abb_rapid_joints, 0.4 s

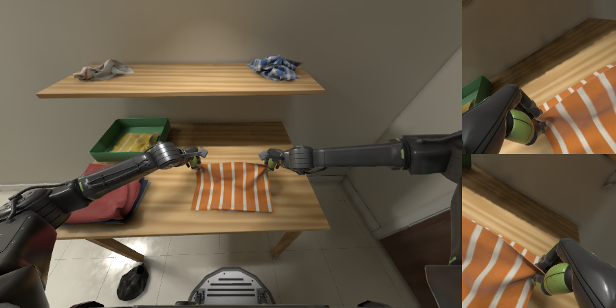R joints 98 45 -123 112 -141 46 -82, 511 -151 96, 4 18 -98, 100 0 4, 0, tips 14 40 125, 22 49 125, 4 48 126, -13 47 122, -28 49 109. L joints 57 45 -69 110 37 -67 68, 518 136 98, 3 -18 -98, -100 1 -3, 0, tips 13 -38 123, 19 -48 125, 4 -47 125, -13 -47 121, -28 -49 110. Torso joints 395. Base. Head 0 46. Camera 104 0 606, 70 0 -72, 0 -100 0
T_ROB_R: MoveAbsJ [98.3,45.0,-122.7,112.1,-141.4,46.5,-82.2], vmax, fine, tool0;
T_ROB_R: g_MoveTo 0.0;
T_ROB_R: Set_thumb [14.2,39.9,124.5];
T_ROB_R: Set_index [22.0,48.7,125.1];
T_ROB_R: Set_middle [3.9,47.5,125.9];
T_ROB_R: Set_ring [-12.6,47.1,121.8];
T_ROB_R: Set_little [-27.6,48.9,109.3];
T_ROB_L: MoveAbsJ [56.8,45.1,-68.8,110.1,37.0,-67.4,67.7], vmax, fine, tool0;
T_ROB_L: g_MoveTo 0.0;
T_ROB_L: Set_thumb [13.2,-38.0,123.4];
T_ROB_L: Set_index [19.1,-48.3,124.9];
T_ROB_L: Set_middle [4.1,-46.8,125.3];
T_ROB_L: Set_ring [-12.5,-47.1,121.2];
T_ROB_L: Set_little [-27.7,-49.4,109.6];
Set_torso [395.4];
Set_base [0.0,0.0,0.0];
Set_head [-0.1,45.8];

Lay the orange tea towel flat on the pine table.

T_ROB_R: MoveAbsJ [95.9,42.3,-122.9,105.8,-140.0,43.1,-83.7], vmax, fine, tool0;
T_ROB_R: Set_thumb [17.4,64.1,114.6];
T_ROB_R: Set_index [19.3,34.6,119.1];
T_ROB_R: Set_middle [4.7,40.3,122.0];
T_ROB_R: Set_ring [-12.6,47.3,121.7];
T_ROB_R: Set_little [-27.5,49.2,109.3];
T_ROB_L: MoveAbsJ [56.3,42.2,-69.4,103.3,37.1,-64.3,65.4], vmax, fine, tool0;
T_ROB_L: Set_thumb [17.5,-55.0,117.2];
T_ROB_L: Set_index [19.4,-36.0,119.5];
T_ROB_L: Set_middle [4.9,-41.5,122.5];
T_ROB_L: Set_ring [-12.5,-47.4,121.6];
T_ROB_L: Set_little [-27.5,-49.8,109.5];
Set_base [-0.1,0.0,0.0];
